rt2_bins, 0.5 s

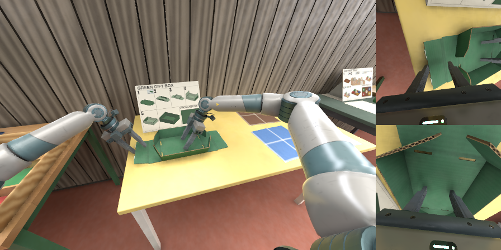R 650 -167 19, 3 46 -89, -100 6 0, 70. L 665 81 36, -2 -45 -89, -5 -89 45, 59. Base. Head -17 35. Camera 137 -26 516, 78 -25 -58, -30 -95 0

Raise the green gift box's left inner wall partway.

0 128 128 128 128 128 128 116 128 128 127 126 129 128 137 128 128 128 128 128
